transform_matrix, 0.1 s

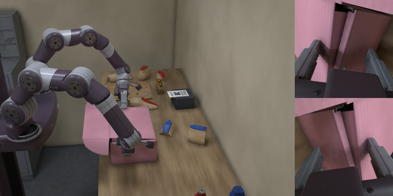R 458 -145 110, -5 75 -66, 7 66 75, 80. L 458 152 110, -5 -75 -66, -7 67 -74, 80. Base. Camera 421 -1293 949, 10 88 -47, 99 -11 0
right matrix: -0.996 0.065 -0.055 0.458 0.003 0.663 0.749 -0.145 0.085 0.746 -0.661 0.110; gripper: 0.080
left matrix: -0.997 -0.066 -0.051 0.458 -0.006 0.666 -0.746 0.152 0.083 -0.743 -0.664 0.110; gripper: 0.080
base: 0.000 0.000 0.000

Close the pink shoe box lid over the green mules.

right matrix: -0.999 0.034 -0.026 0.459 0.003 0.669 0.743 -0.145 0.043 0.742 -0.669 0.104
left matrix: -0.999 -0.035 -0.035 0.458 0.002 0.673 -0.740 0.152 0.049 -0.739 -0.672 0.104
